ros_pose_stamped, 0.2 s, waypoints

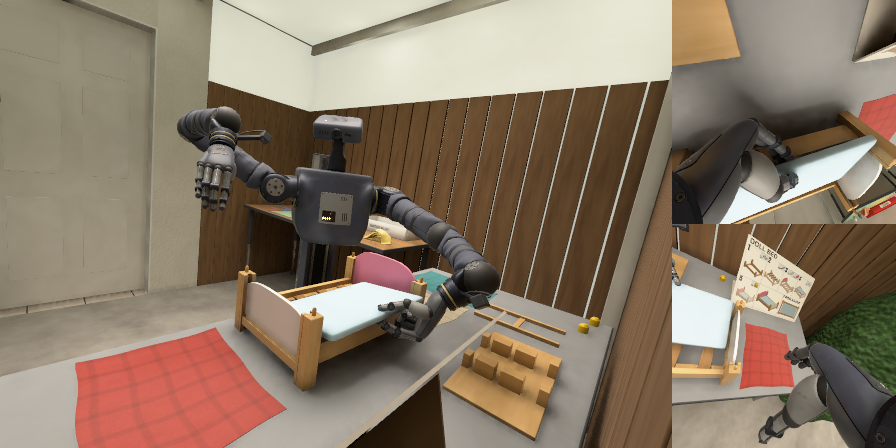R 443 -360 293, 0 0 -100, 100 0 0, 96, tips 15 -12 123, 21 106 124, 4 106 125, -13 107 122, -28 104 102. L 627 4 95, -41 -91 -9, -9 -6 99, 12, tips 15 -24 124, 23 -51 125, 6 -51 125, -10 -43 56, -22 -42 51. Base. Camera 1195 -282 390, -95 26 -16, 24 96 13
right_pose: {position: {x: 0.4432, y: -0.3604, z: 0.2927}, orientation: {x: -0.707, y: -0.707, z: 0.000, w: 0.000}}
right_gripper: {position: 0.0960}
right_thumb: {thumb_x: 0.0149, thumb_y: -0.0120, thumb_z: 0.1231}
right_index: {index_x: 0.0211, index_y: 0.1056, index_z: 0.1242}
right_middle: {middle_x: 0.0039, middle_y: 0.1063, middle_z: 0.1253}
right_ring: {ring_x: -0.0125, ring_y: 0.1067, ring_z: 0.1216}
right_little: {little_x: -0.0282, little_y: 0.1044, little_z: 0.1022}
left_pose: {position: {x: 0.6267, y: 0.0045, z: 0.0946}, orientation: {x: 0.716, y: -0.176, z: -0.121, w: 0.664}}
left_gripper: {position: 0.0120}
left_thumb: {thumb_x: 0.0153, thumb_y: -0.0238, thumb_z: 0.1240}
left_index: {index_x: 0.0226, index_y: -0.0507, index_z: 0.1253}
left_middle: {middle_x: 0.0061, middle_y: -0.0511, middle_z: 0.1251}
left_ring: {ring_x: -0.0099, ring_y: -0.0432, ring_z: 0.0559}
left_little: {little_x: -0.0217, little_y: -0.0418, little_z: 0.0510}
base: {forward: 0.0000, left: 0.0000, turn_left: 0.000}

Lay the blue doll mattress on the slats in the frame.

right_pose: {position: {x: 0.4430, y: -0.3604, z: 0.2928}, orientation: {x: -0.707, y: -0.707, z: 0.000, w: 0.000}}
left_pose: {position: {x: 0.6260, y: 0.0046, z: 0.0814}, orientation: {x: 0.715, y: -0.172, z: -0.122, w: 0.667}}
left_gripper: {position: 0.0000}
left_thumb: {thumb_x: 0.0192, thumb_y: -0.0486, thumb_z: 0.1161}
left_index: {index_x: 0.0198, index_y: -0.0375, index_z: 0.1192}
left_middle: {middle_x: 0.0055, middle_y: -0.0418, middle_z: 0.1208}
left_ring: {ring_x: -0.0101, ring_y: -0.0431, ring_z: 0.0556}
left_little: {little_x: -0.0212, little_y: -0.0411, little_z: 0.0519}
